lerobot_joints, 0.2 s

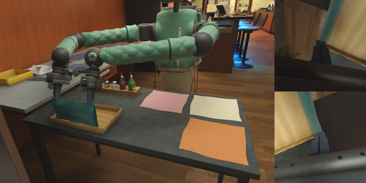R joints 87 55 -87 89 73 -70 -53, 943 -425 146, 42 -1 -91, 91 -1 42, 2. L joints 91 1 -94 68 68 -77 -21, 947 -227 145, 42 0 -91, -91 0 -42, 2. Torso joints 550. Base. Camera 1555 257 525, -85 -34 -41, -36 93 -5
{"right_j1.pos": 87.0, "right_j2.pos": 55.4, "right_j3.pos": -87.1, "right_j4.pos": 89.3, "right_j5.pos": 72.8, "right_j6.pos": -69.6, "right_j7.pos": -52.9, "right_grip.pos": 2, "left_j1.pos": 91.1, "left_j2.pos": 1.4, "left_j3.pos": -93.5, "left_j4.pos": 67.7, "left_j5.pos": 68.4, "left_j6.pos": -77.3, "left_j7.pos": -20.6, "left_grip.pos": 2, "t1.pos": 549.6, "forward.pos": 0.0, "left.pos": 0.0, "turn_left.pos": 0.0}

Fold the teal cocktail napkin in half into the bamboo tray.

{"right_j1.pos": 87.0, "right_j2.pos": 55.3, "right_j3.pos": -87.1, "right_j4.pos": 89.3, "right_j5.pos": 72.7, "right_j6.pos": -69.6, "right_j7.pos": -52.8, "right_grip.pos": 0, "left_j1.pos": 91.1, "left_j2.pos": 1.5, "left_j3.pos": -93.5, "left_j4.pos": 67.8, "left_j5.pos": 68.4, "left_j6.pos": -77.3, "left_j7.pos": -20.6, "left_grip.pos": 0, "t1.pos": 549.6, "forward.pos": 0.0, "left.pos": 0.1, "turn_left.pos": 0.0}
